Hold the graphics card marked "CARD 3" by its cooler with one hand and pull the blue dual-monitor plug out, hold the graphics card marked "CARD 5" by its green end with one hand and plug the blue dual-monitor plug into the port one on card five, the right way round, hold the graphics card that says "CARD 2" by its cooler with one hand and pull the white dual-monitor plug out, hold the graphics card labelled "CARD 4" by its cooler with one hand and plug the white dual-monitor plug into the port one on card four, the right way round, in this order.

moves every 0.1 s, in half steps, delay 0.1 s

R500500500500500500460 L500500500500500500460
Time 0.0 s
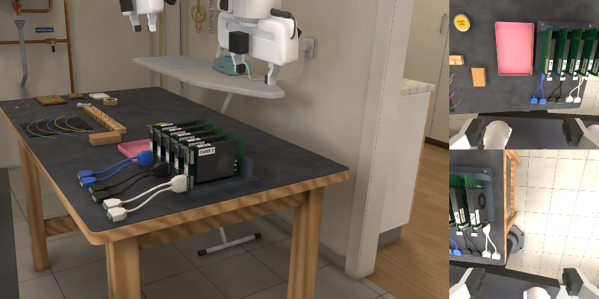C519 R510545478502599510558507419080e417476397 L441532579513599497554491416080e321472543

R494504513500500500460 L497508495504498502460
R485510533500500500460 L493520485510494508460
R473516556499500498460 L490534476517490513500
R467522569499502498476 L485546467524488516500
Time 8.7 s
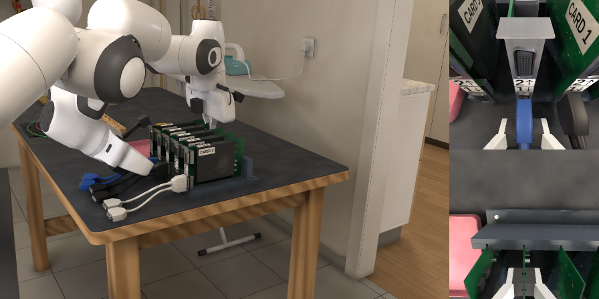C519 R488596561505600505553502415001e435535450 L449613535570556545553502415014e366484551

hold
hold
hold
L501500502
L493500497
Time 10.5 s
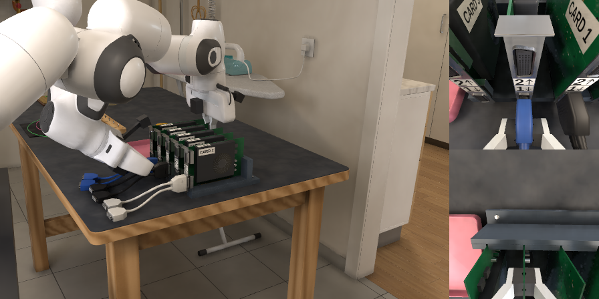C519 R488596561505600505553502415001e435535450 L449613536570555545553502415014e366485550

L511498507
hold
hold
L503500501
L493500497
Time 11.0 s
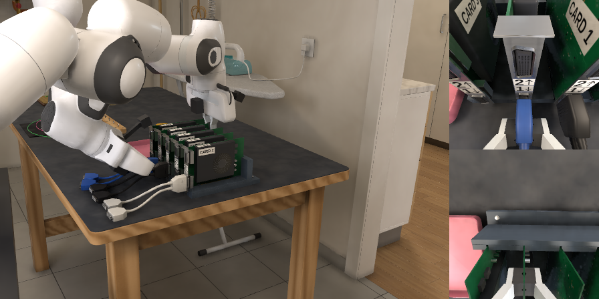C519 R488596562505600505553502415001e435535450 L449613536570555545553502415014e366485551

L485498491
L481496488
L489496493502498499500
L496498498
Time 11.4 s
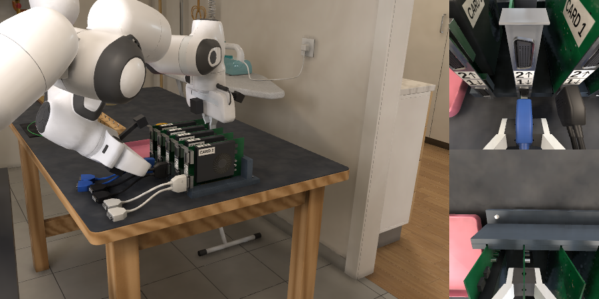C519 R488596561504600505553502415001e435535450 L446613534571555545553502415014e365484549

hold
hold
hold
L508500505
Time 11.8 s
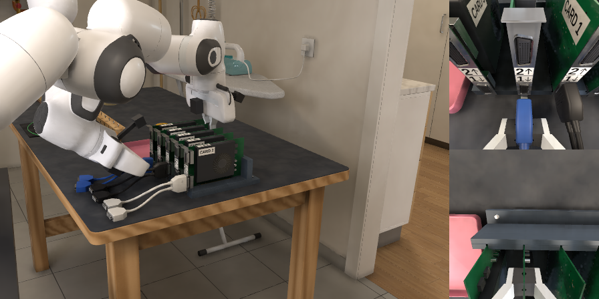C519 R488596561504600505553502415001e435535450 L446612534570554546553502415014e365484549

L515500509498500501500
L515500509
L511500507
L510500505
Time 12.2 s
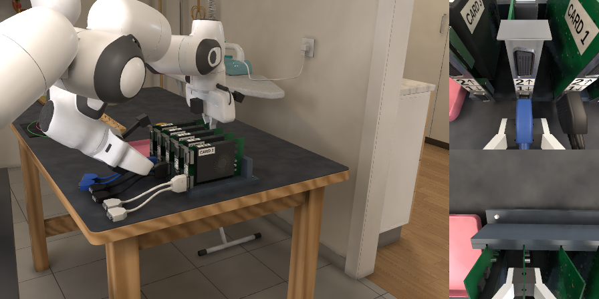C519 R488596561504600505553502415001e435535450 L449613535570555545553502415014e366484550

L511500507
hold
hold
L509498506
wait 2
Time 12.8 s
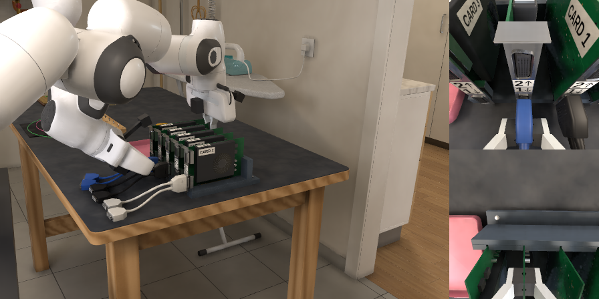C519 R488596562505600505553502415001e435535450 L449613536570556545553502415014e366484550

L501500502
L493500497
L485504491
L481506488
L489504493502500499500
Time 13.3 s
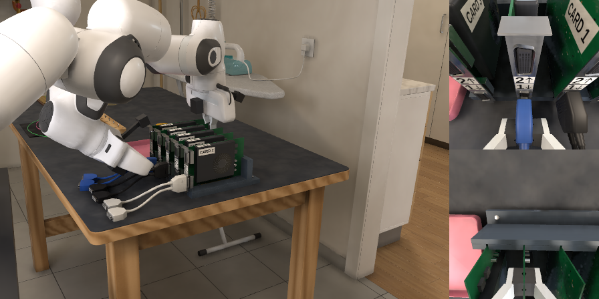C519 R488596561505600505553502415001e435535450 L447613534570555545553502415014e366484549

hold
hold
hold
hold
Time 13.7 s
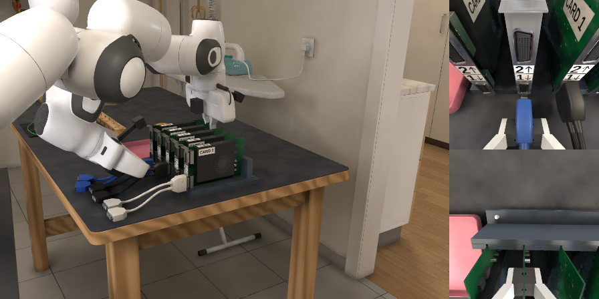C519 R488596561505600505553502415001e435535450 L446613534570555546553502415014e366484549

hold
hold
hold
L506500506
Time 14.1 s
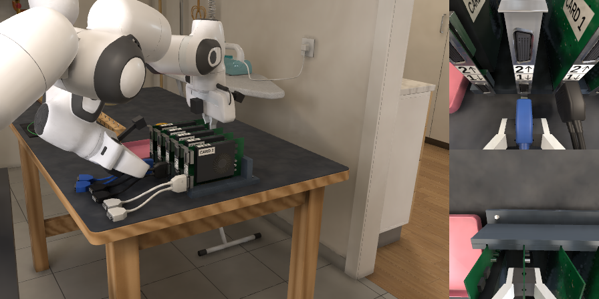C519 R488596561505600505553502415001e435535450 L446613534570555545553502415014e366484549

L512500509
L515500509
L513500506
L511500507
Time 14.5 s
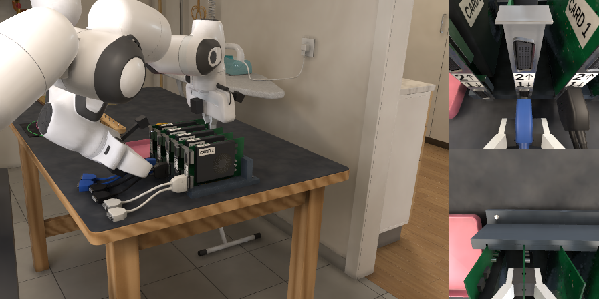C519 R488596561504600505553502415001e435535450 L449613535570555546553502415014e367485550

L510500508
L510500508
hold
L509498506
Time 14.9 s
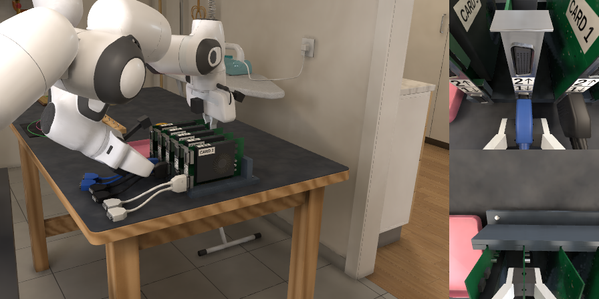C519 R488596562505600505553502415001e435535450 L449614536570555545553502415014e367485550

hold
hold
hold
hold
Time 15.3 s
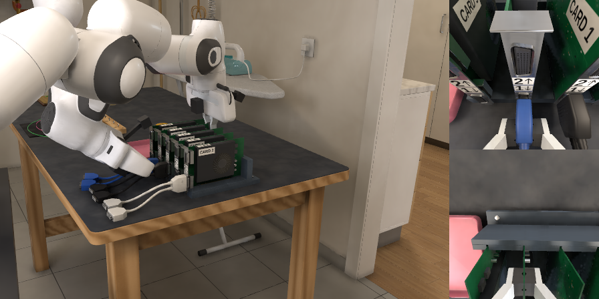C519 R488596562505600505553502415001e435535450 L449614536570555545553502415014e367485550

hold
hold
hold
hold
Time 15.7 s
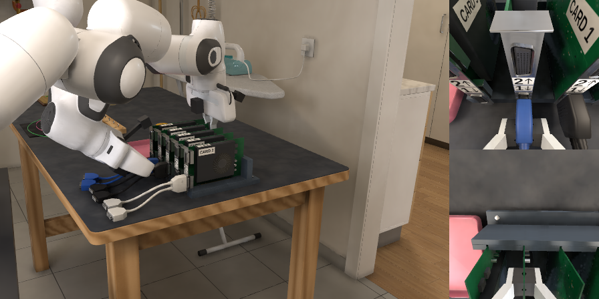C519 R488596562505600505553502415001e435535450 L449614536570555545553502415014e367485550

hold
hold
hold
hold
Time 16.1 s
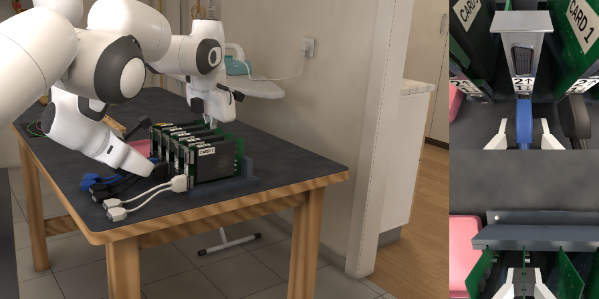C519 R488596562505600505553502415001e435535450 L449614536570555545553502415014e367485550

hold
L501500502
L493500497
L491498494505500492500
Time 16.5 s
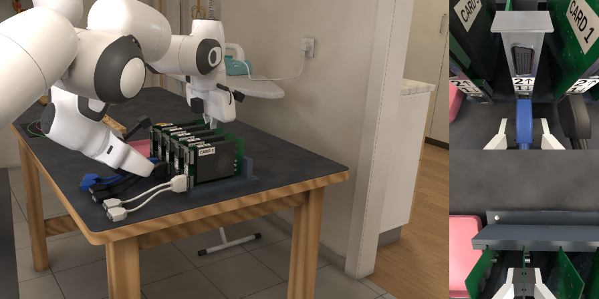C519 R488596561505600505553502415001e435535450 L449614536570555546553502415014e367485550

L491496494509500485500
L492496495512500481500
L491496496512500481500
L493498497507500489500
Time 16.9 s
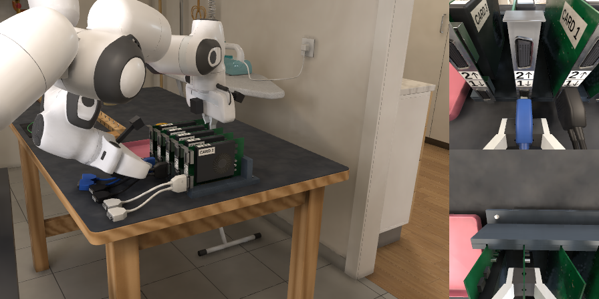C519 R488596561504600505553502415001e435535450 L447613534576542549553502415014e369486548

hold
hold
hold
hold
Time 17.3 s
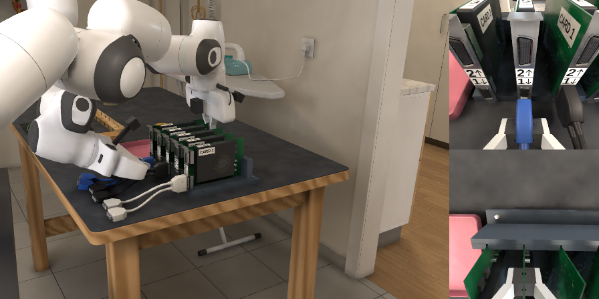C519 R488596561504600505553502415001e435535450 L447613534577541549553502415014e369486547

hold
hold
hold
hold
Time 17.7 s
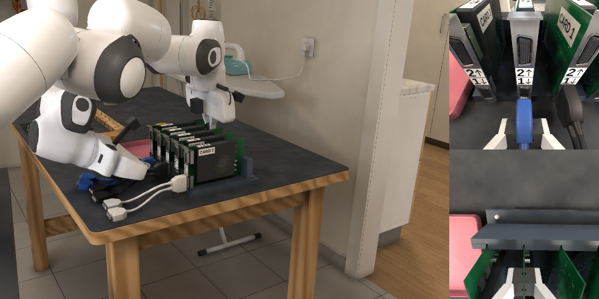C519 R488596561504600505553502415001e435535450 L447613534577541549553502415014e369486548

L507500503
L513502506
L514502508
L511500507
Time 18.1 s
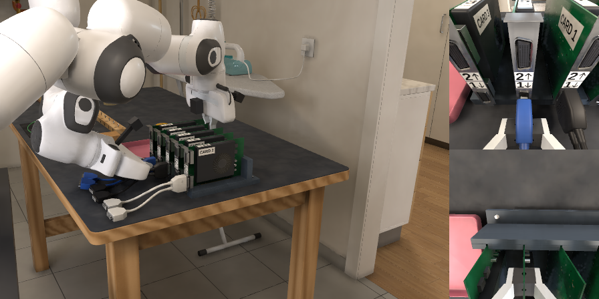C519 R488596561504600505553502415001e435535450 L449613535577541550553502416014e370487548

L511498507e503502512
L512500509
hold
hold
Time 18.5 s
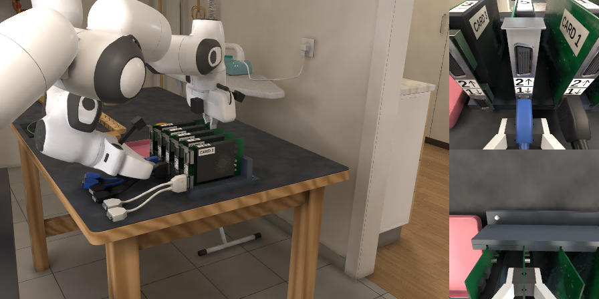C519 R488596562505600505553502415001e435535450 L450613536577541549553502415014e370487550

hold
hold
hold
hold
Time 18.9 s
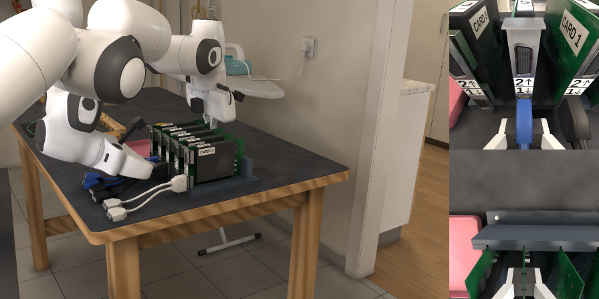C519 R488596562505600505553502415001e435535450 L450613536577541549553502415014e370487550

L512500509
L516498511
L519498512
L519498512502500499500
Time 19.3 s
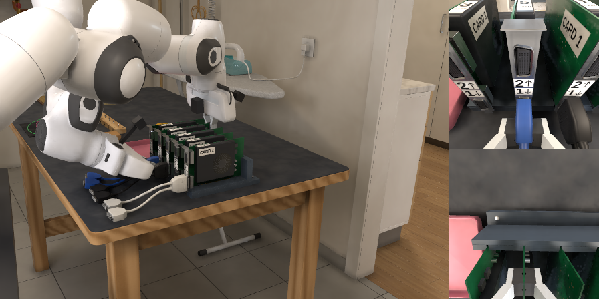C519 R488596562505600506553502415001e435535450 L450613536577541549553502415014e370487550

hold
hold
L509498506
L501498502
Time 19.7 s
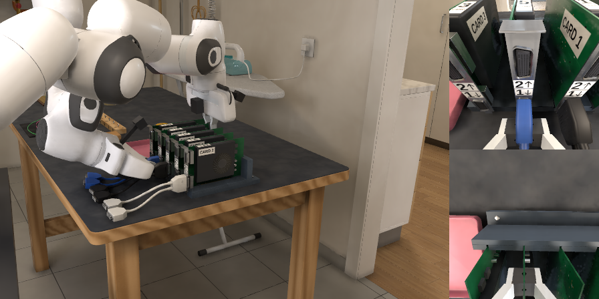C519 R488596562505600506553502415001e435535450 L450613536577542549553503415014e370487550

L497500499
L493500497
hold
L496500498
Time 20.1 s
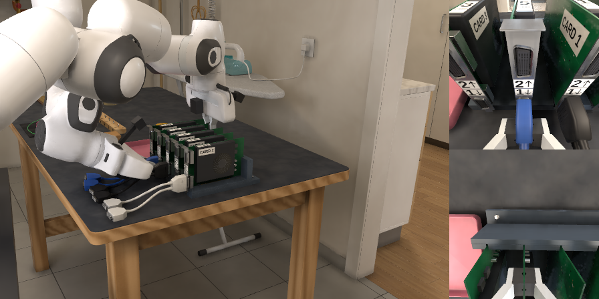C519 R488596561504600505553502415001e435535450 L450613536577541549553502415014e370487550

hold
hold
hold
hold
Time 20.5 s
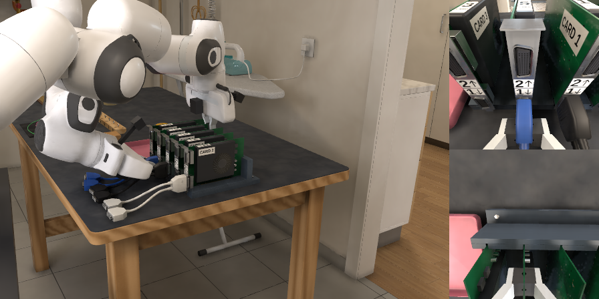C519 R488596561504600505553502415001e435535450 L450613536577541549553502415014e370487549

hold
hold
L510500505
L519498512500500500500
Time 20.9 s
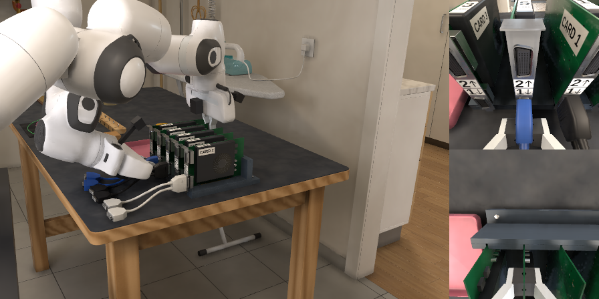C519 R488596561505600505553502415001e435535450 L450613536577541549553503415014e370487550

L520498514
L520498514
hold
L515498509
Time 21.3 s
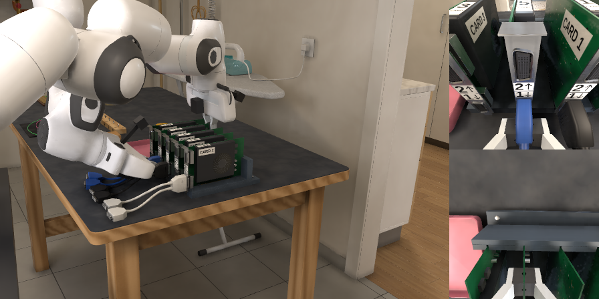C519 R488596562505600505553502415001e435535450 L451613537577542549553503415014e370487550

L508498505
L497498499
L492498495
L490498495
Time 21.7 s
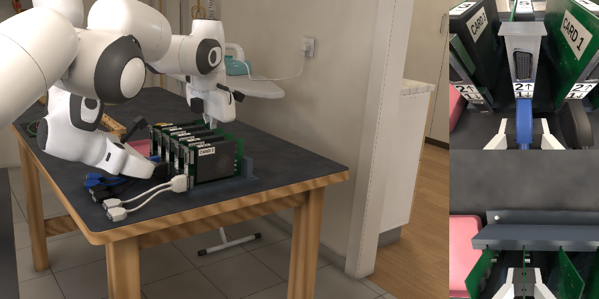C519 R488596561504600505553502415001e435535450 L450613536577542549553502415014e370487550

hold
hold
L496500498
hold
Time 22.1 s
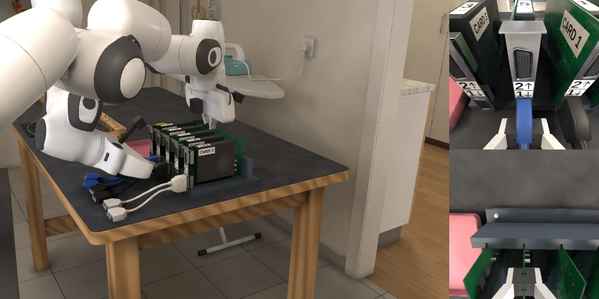C519 R487596561504600505553502415001e435535450 L450613536577541549553502415014e370487549

hold
hold
hold
hold
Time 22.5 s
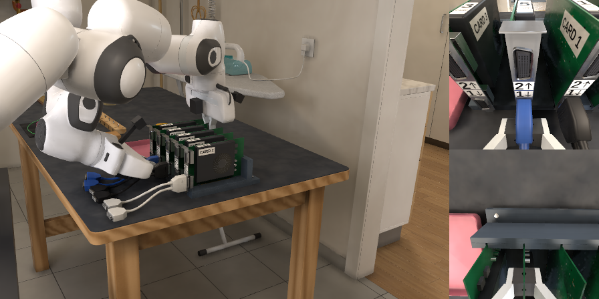C519 R487596561504600505553502415001e435535450 L450613536577541549553502415014e370487549

hold
L500500500
hold
hold
